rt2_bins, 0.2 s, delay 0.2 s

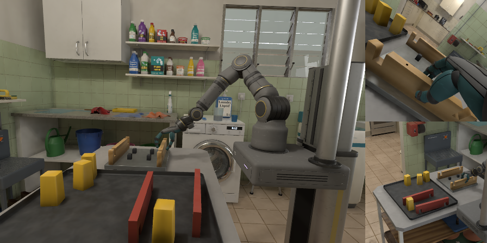R 493 -104 68, 21 20 -96, 98 -2 21, 33, tips 10 22 104, 18 67 105, 3 68 106. Base. Camera 397 785 325, 1 -99 -15, -100 -2 4

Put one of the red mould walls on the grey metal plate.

0 127 158 146 124 135 128 149 128 128 128 128 128 128 128 128 128 128 128 128
